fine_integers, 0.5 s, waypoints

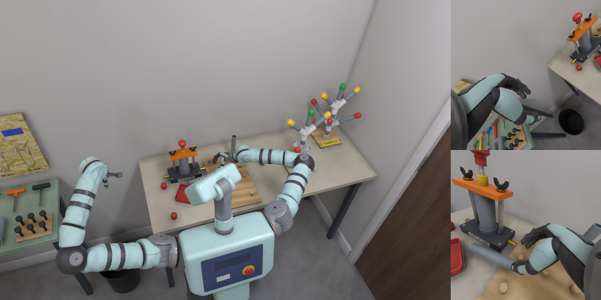R 592 -130 99, -3 53 -85, 100 5 -1, 40, tips 12 13 105, 20 65 105, 6 66 105. L 419 382 362, 0 0 -100, -100 0 0, 40, tips 12 -13 105, 20 -66 106, 5 -65 105. Base. Camera -509 231 1417, 65 -24 -72, -31 -95 3
59156,-12984,9937,-18556,-19406,-5235,4024,1219,1282,10472,2032,6540,10519,559,6592,10530,41903,38225,36172,22209,-22203,-52,4021,1235,-1266,10476,1984,-6555,10592,545,-6539,10532,0,0,0

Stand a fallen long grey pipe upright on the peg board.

59263,-7844,2553,-18596,-19464,-5348,4035,1231,1289,10473,2028,6517,10515,562,6580,10529,41907,38232,36173,22210,-22203,-58,4059,1244,-1252,10477,1980,-6619,10591,549,-6545,10528,-1,-1,-2
